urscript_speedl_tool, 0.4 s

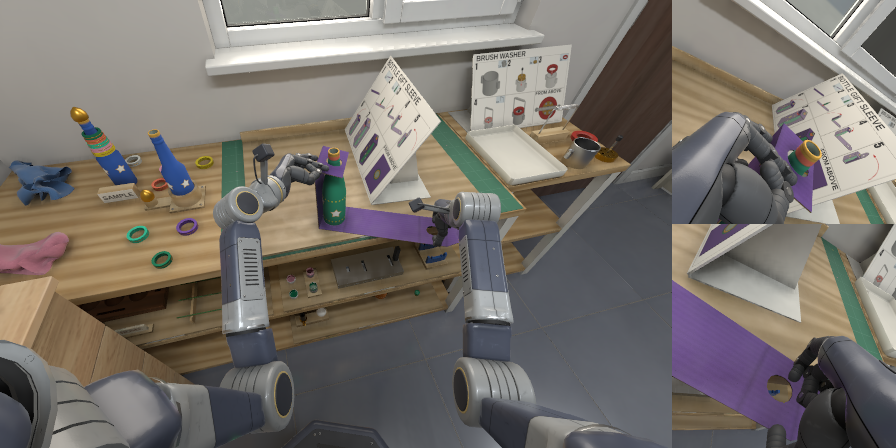R 260 605 495, -4 100 1, 19 0 98, 29, tips 16 16 107, 16 77 108, 6 43 75, -10 40 66, -22 39 60. L -28 430 537, 88 31 35, 38 -3 -93, 22, tips 22 -44 80, 17 -48 125, 4 -113 125, -12 -106 122, -29 -88 109. Base. Head 7 49. Camera 1393, 0 76 65, 100 0 0

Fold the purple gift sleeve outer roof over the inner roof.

speedl(in_tool([-0.016, 0.004, 0.012, 0.01, -0.08, -0.04]), a=5) # right
rq_move(177) # right
set_thumb([0.000, 0.000, 0.000]) # right
set_index([0.000, 0.000, 0.000]) # right
set_middle([0.000, 0.000, 0.000]) # right
set_ring([0.000, 0.000, 0.000]) # right
set_little([0.000, 0.000, 0.000]) # right
speedl(in_tool([0.000, 0.000, 0.001, 0.00, 0.00, 0.00]), a=5) # left
rq_move(197) # left
set_thumb([0.000, 0.000, 0.000]) # left
set_index([0.000, 0.000, 0.000]) # left
set_middle([0.000, 0.000, 0.000]) # left
set_ring([0.000, 0.000, 0.000]) # left
set_little([0.000, 0.000, 0.000]) # left
set_base([0.000, 0.000, 0.000])
set_head([0.00, 0.00])
